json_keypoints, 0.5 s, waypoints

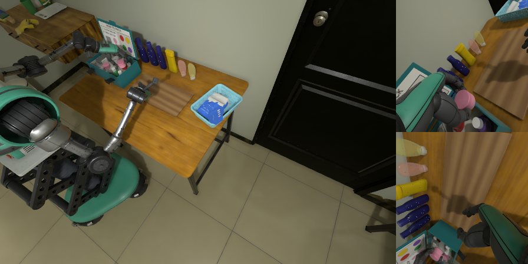R 512 -255 855, 54 84 -7, 20 -21 -96, 43, tips 18 50 120, 21 107 124, 4 110 125, -10 40 66, -22 39 59. L 597 -49 861, 13 -4 -99, -81 58 -13, 35, tips 15 -22 124, 24 -73 125, 7 -72 125, -10 -43 56, -22 -42 51. Base. Camera 47 -903 1528, 43 30 -86, 47 -88 -7
{"right": {"points": [447.0, -355.2, 863.3, 505.5, -248.0, 885.3, 518.4, -261.3, 824.7], "thumb": [17.6, 50.1, 120.3], "index": [21.1, 106.7, 123.8], "middle": [4.4, 110.1, 125.3], "ring": [-9.6, 40.3, 65.9], "little": [-21.6, 39.4, 59.2]}, "left": {"points": [581.3, -44.2, 980.3, 574.4, -33.1, 857.8, 618.8, -64.9, 864.9], "thumb": [14.7, -22.4, 124.0], "index": [23.9, -72.7, 125.5], "middle": [6.8, -72.2, 124.7], "ring": [-10.5, -43.2, 55.8], "little": [-21.9, -41.6, 50.9]}, "base": [0.0, 0.0, 0.000]}

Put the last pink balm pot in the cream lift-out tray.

{"right": {"points": [447.0, -355.3, 863.3, 505.6, -248.1, 885.2, 518.5, -261.4, 824.7], "thumb": [17.7, 50.1, 120.3], "index": [21.2, 108.7, 123.5], "ring": [-9.6, 40.3, 65.8], "little": [-21.5, 39.3, 59.2]}, "left": {"points": [642.2, 92.0, 967.5, 639.1, 108.8, 847.0, 670.8, 83.8, 849.5], "thumb": [16.7, -39.4, 120.0], "index": [22.7, -65.0, 123.5], "middle": [6.9, -65.0, 122.6], "ring": [-10.7, -43.6, 55.5], "little": [-21.4, -41.4, 51.4]}}
